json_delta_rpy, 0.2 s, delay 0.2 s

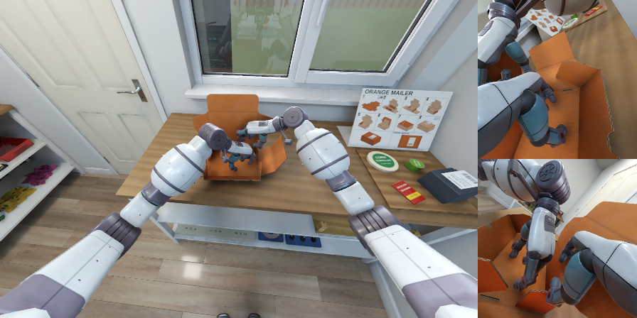R 752 -44 91, 19 31 -93, 17 92 34, 27, tips 26 25 133, 25 91 135, 9 54 93. L 669 -17 17, 1 -2 -100, -49 87 -2, 40, tips 22 -18 146, 21 -102 149, 8 -54 93. Base. Head 0 48. Camera 170 0 620, 67 0 -74, 0 -100 0

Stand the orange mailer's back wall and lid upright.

{"right": {"grip": 0.24}, "left": {"position": {"x": 0.6, "y": 1.9, "z": 24.6}, "rotation": {"roll": -0.8, "pitch": 0.3, "yaw": 0.4}, "grip": 0.38, "thumb": {"thumb_x": 0.7, "thumb_y": 4.1, "thumb_z": 4.4}, "index": {"index_x": 0.1, "index_y": -3.3, "index_z": 3.5}}}
